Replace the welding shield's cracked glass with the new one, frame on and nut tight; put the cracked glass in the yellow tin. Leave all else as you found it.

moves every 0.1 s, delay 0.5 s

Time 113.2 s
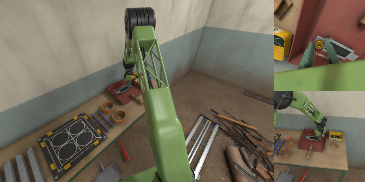C539 R483673478500600500494500400033e504525401

R500500500500460500500
R500500500500460500500
R500500500500460500500
R500500500500460500500
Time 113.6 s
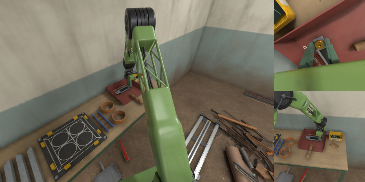C539 R483673478500600500552500415033e504525401

R500500500500463500500
R500500500500477500500
hold
hold
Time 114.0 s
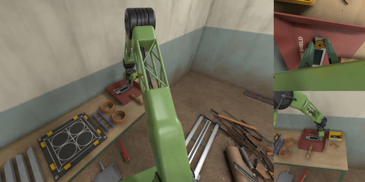C539 R483673478500600500594500467033e504525401

R500500500500500500489
hold
hold
hold
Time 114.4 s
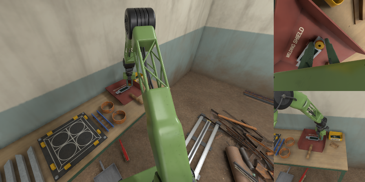C539 R483673478500600500600500509033e504525401

hold
R500500500500500500496
hold
hold
